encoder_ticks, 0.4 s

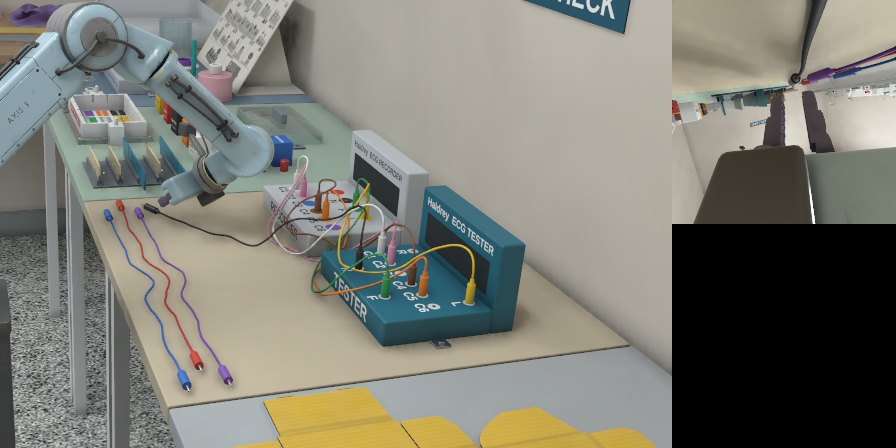R joints 62 45 -17 90 25 102 5, 344 -447 36, 61 50 -62, -64 77 -1, 19. Torso joints 397. Base. Camera -1291 -114 659, 87 -34 -37, -34 -94 8
2759,2562,1860,3074,2328,3209,2102,19,397,0,0,2048

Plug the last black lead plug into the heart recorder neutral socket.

2735,2561,1856,3113,2369,3168,2102,19,397,0,0,2048
